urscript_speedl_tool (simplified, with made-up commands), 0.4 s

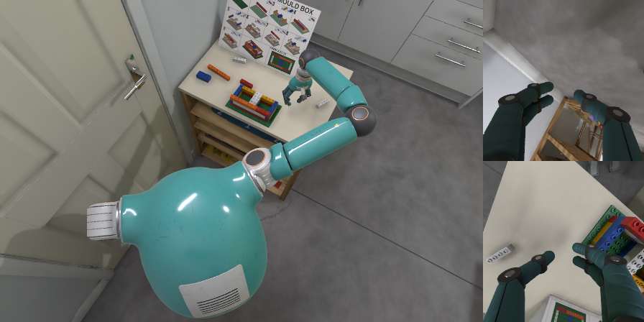R 241 982 715, -3 100 0, -99 -3 -12, 27, tips 0 -22 145, 12 21 147, -12 22 147. L -422 1594 72, -8 66 -74, 85 43 29, 30, tips 0 24 146, 12 -23 147, -12 -23 147. Base. Camera 1828, 2 91 40, 100 -2 0

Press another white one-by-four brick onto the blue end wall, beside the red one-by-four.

right: speedl(in_tool([-0.037, -0.163, 0.013, 0.01, -0.02, 1.36]), a=5)
right: rq_move(201)
right: set_thumb([0.000, 0.000, 0.000])
right: set_index([0.000, 0.000, 0.000])
right: set_middle([0.000, 0.000, 0.000])
left: speedl(in_tool([0.000, 0.000, 0.000, 0.00, 0.00, 0.00]), a=5)
left: rq_move(194)
left: set_thumb([0.000, 0.000, 0.000])
left: set_index([0.000, 0.000, 0.000])
left: set_middle([0.000, 0.000, 0.000])
set_base([0.000, 0.000, 0.000])
